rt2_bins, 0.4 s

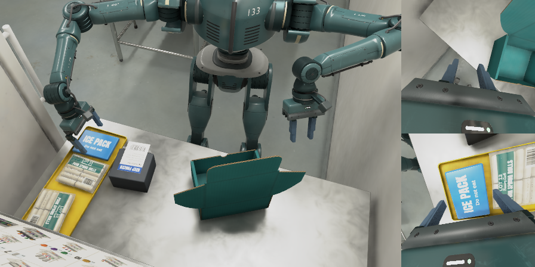R 446 -447 61, 4 26 -97, 99 -14 0, 110. L 435 246 183, 38 14 -92, 34 -94 0, 44. Base. Camera 1072 44 1005, -59 -10 -80, -15 99 -1

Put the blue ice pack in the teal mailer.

0 128 128 120 128 128 128 8 128 128 128 128 128 128 153 128 128 128
